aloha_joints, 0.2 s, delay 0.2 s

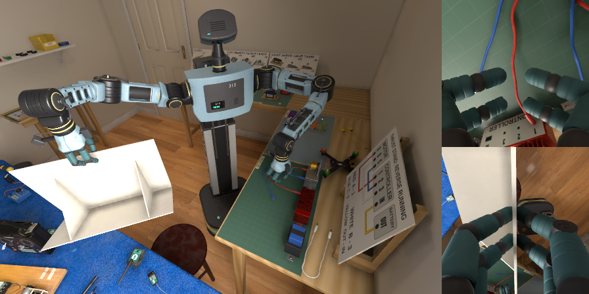R joints 150 63 -141 63 -74 115 -10, 405 -550 391, -17 0 -99, -99 0 17, 0, tips 19 -6 130, 19 6 130, -19 6 130, -19 -6 130. L joints 92 40 -117 108 83 -65 -7, 429 146 54, 1 1 -100, -23 97 0, 16, tips 19 16 110, 19 -16 109, -19 -16 109, -19 16 109. Torso joints 721. Base. Camera 1009 -254 800, -76 18 -62, 29 96 -8
[1.610, 0.694, -2.039, 1.877, 1.442, -1.140, -0.127, 0.15, 0.019, 0.016, 0.110, 0.019, -0.016, 0.109, -0.019, -0.016, 0.109, -0.019, 0.016, 0.109, 2.624, 1.105, -2.459, 1.093, -1.292, 2.014, -0.176, 0.00, 0.019, -0.006, 0.130, 0.019, 0.006, 0.130, -0.019, 0.006, 0.130, -0.019, -0.006, 0.130, 0.721, 0.000, 0.000, 0.000]

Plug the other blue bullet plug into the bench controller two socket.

[1.551, 0.535, -2.011, 1.745, 1.464, -1.123, -0.438, 0.15, 0.019, 0.017, 0.109, 0.019, -0.017, 0.109, -0.019, -0.017, 0.109, -0.019, 0.016, 0.109, 2.627, 1.105, -2.459, 1.095, -1.291, 2.017, -0.174, 0.00, 0.019, 0.020, 0.114, 0.019, -0.034, 0.091, -0.019, -0.035, 0.087, -0.019, 0.034, 0.092, 0.721, 0.000, 0.000, 0.000]
